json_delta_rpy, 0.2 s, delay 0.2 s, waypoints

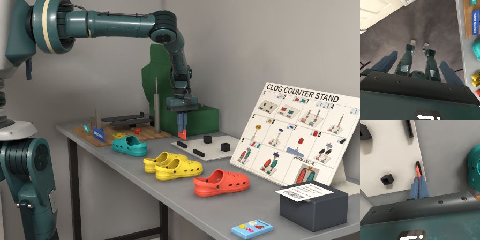R 370 -552 874, 1 1 -100, -58 81 0, 2. L 272 51 1077, 0 0 -100, 0 -100 0, 110. Base. Camera -1426 -807 1294, 97 14 -21, 14 -99 -1

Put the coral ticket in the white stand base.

{"right": {"position": {"x": -0.4, "y": 0.5, "z": -16.6}, "grip": 0.00}, "left": {"position": {"x": -0.1, "y": -0.1, "z": -0.1}}, "base": {"forward": 0.0, "left": -0.1, "turn_left": 0.0}}
